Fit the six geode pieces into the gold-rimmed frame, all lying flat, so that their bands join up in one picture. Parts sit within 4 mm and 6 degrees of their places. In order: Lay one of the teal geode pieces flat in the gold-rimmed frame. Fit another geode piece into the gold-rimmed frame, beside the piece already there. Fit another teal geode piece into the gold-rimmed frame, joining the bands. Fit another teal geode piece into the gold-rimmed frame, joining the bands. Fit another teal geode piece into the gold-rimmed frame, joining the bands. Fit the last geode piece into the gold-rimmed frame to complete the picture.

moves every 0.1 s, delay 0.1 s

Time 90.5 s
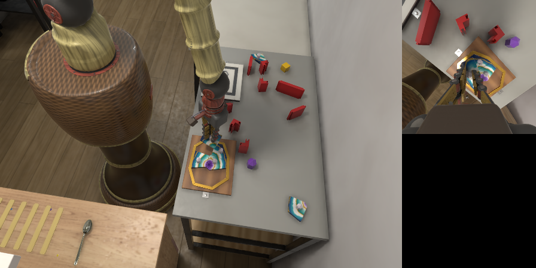C559 R503711373500600500565500424014e470543389

R491513500500488501500
R496518500500495500500
R498519500
R498516500
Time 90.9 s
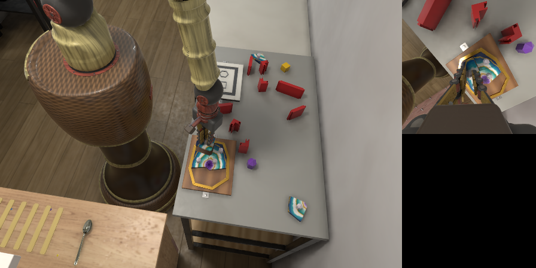C559 R500718372499600501576501435014e472547386

R498509501
R498504501
hold
Re509500499
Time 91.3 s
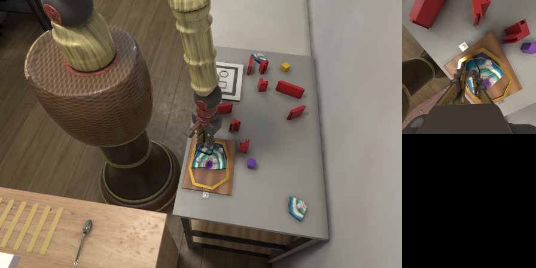C559 R500722372500600500576500435014e474552385

hold
hold
R499500501
R499502501
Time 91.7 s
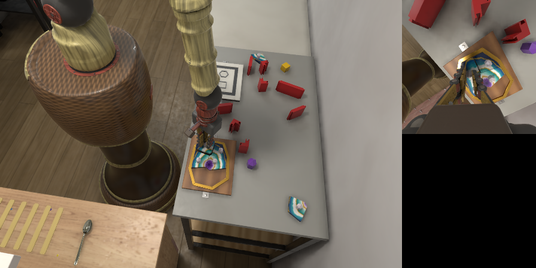C559 R500722372500600500576500435014e475552384

R499503501
R499503500
R499502499
R499501499
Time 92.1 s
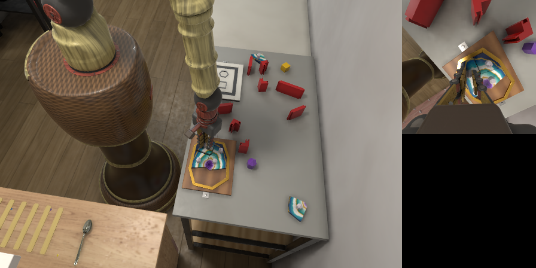C559 R500724372500600500576500435014e476553384

R499502499
R499503500
R499502501
R499501502499500500518
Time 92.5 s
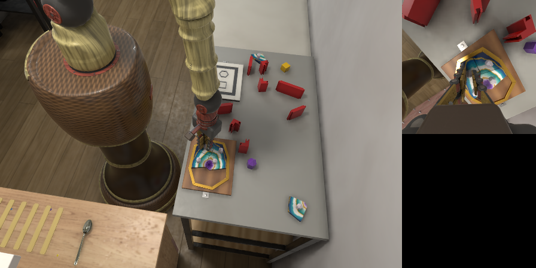C559 R500726372500600500576501435014e477555383

hold
R499500501500500500500
hold
hold
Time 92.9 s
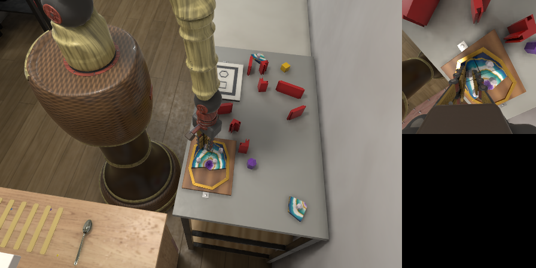C559 R500726372499600500576500435024e477555383

hold
hold
hold
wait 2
R499495501
